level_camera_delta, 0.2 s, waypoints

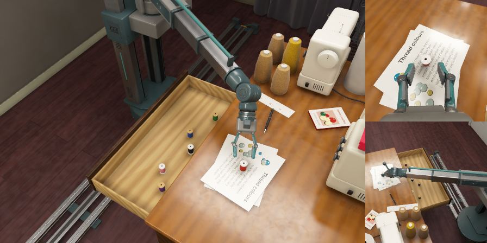R 175 1009 704, -10 71 -70, -99 0 14, 54. Camera 1836, -4 75 66, 100 5 0

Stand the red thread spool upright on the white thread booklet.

R504456526
